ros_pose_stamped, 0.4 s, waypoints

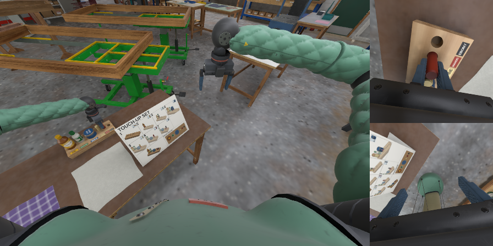R 621 -160 1289, 0 0 -100, 0 -100 0, 110. L 712 587 910, -8 8 -99, -72 -70 0, 21. Base. Head -3 52. Camera 140 -1 1640, 61 -3 -79, -5 -100 0
right_pose: {position: {x: 0.6214, y: -0.1596, z: 1.2892}, orientation: {x: 1.000, y: 0.000, z: -0.001, w: 0.001}}
right_gripper: {position: 0.1100}
left_pose: {position: {x: 0.7119, y: 0.5867, z: 0.9096}, orientation: {x: -0.920, y: 0.389, z: 0.052, w: 0.020}}
left_gripper: {position: 0.0211}
base: {forward: 0.0000, left: 0.0000, turn_left: 0.000}
head: {pan: -0.049, tilt: 0.899}

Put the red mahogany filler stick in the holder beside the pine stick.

right_pose: {position: {x: 0.6213, y: -0.1598, z: 1.2891}, orientation: {x: 1.000, y: 0.000, z: -0.001, w: 0.001}}
left_pose: {position: {x: 0.7117, y: 0.5871, z: 0.9022}, orientation: {x: -0.919, y: 0.389, z: 0.055, w: 0.023}}
left_gripper: {position: 0.0162}
